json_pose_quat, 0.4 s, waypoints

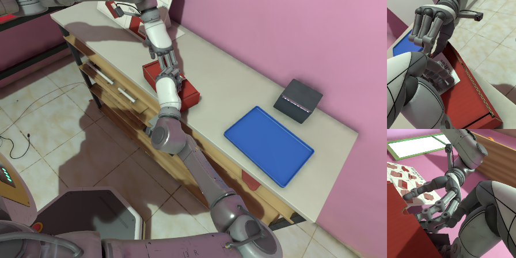R 614 3 858, 88 34 -33, 8 58 81, 21, tips 14 22 135, 17 70 135, 7 47 80, -11 43 72. L 631 102 837, 4 6 -100, 23 97 7, 83, tips 11 -2 133, 25 -101 135, 7 -102 135, -12 -101 131. Base. Camera 230 -358 1372, 45 30 -84, 66 -75 9
{"right": {"position": [0.614, 0.003, 0.858], "rotation": [0.440, 0.264, 0.773, 0.373], "gripper": 0.021, "thumb": [0.014, 0.022, 0.135], "index": [0.017, 0.070, 0.135], "middle": [0.007, 0.047, 0.080], "ring": [-0.011, 0.043, 0.072]}, "left": {"position": [0.631, 0.102, 0.837], "rotation": [0.016, 0.116, 0.993, 0.034], "gripper": 0.083, "thumb": [0.011, -0.002, 0.133], "index": [0.025, -0.101, 0.135], "middle": [0.007, -0.102, 0.135], "ring": [-0.012, -0.101, 0.131]}, "base": [0.000, 0.000, 0.000]}

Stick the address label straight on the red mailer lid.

{"right": {"position": [0.608, -0.016, 0.858], "rotation": [0.425, 0.311, 0.764, 0.374], "gripper": 0.020, "thumb": [0.015, 0.026, 0.134], "index": [0.016, 0.076, 0.136], "middle": [0.007, 0.047, 0.081]}, "left": {"position": [0.630, 0.103, 0.831], "rotation": [0.012, 0.116, 0.992, 0.049], "gripper": 0.084, "middle": [0.007, -0.102, 0.136], "ring": [-0.012, -0.102, 0.131]}}
